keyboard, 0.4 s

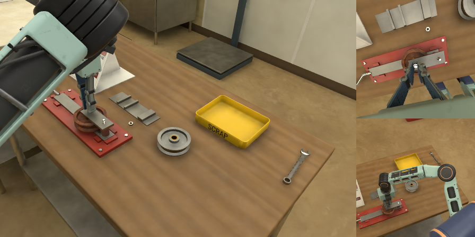R -233 531 695, 0 100 0, 71 0 -70, 12. Base. Camera 619, 4 63 77, 100 -6 0

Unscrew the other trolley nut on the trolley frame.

> z10
